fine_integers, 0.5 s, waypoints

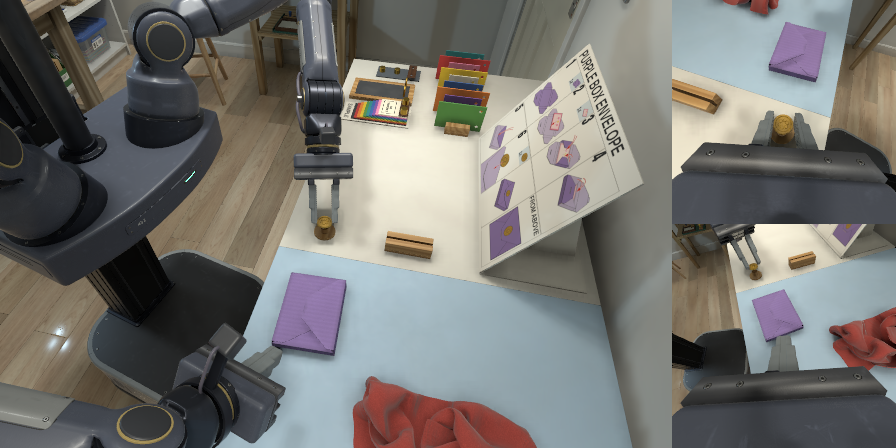R 543 -215 121, 3 76 -64, 100 -4 0, 0. L 466 96 51, 32 -63 -71, -89 -46 0, 28. Base. Camera 715 -389 650, -28 60 -75, 90 43 1
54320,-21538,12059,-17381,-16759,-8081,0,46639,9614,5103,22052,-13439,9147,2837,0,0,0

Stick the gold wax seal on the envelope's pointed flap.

54344,-21584,12034,-17381,-16758,-8082,0,52007,-2875,6200,22353,-13075,9258,2016,-4,5,3
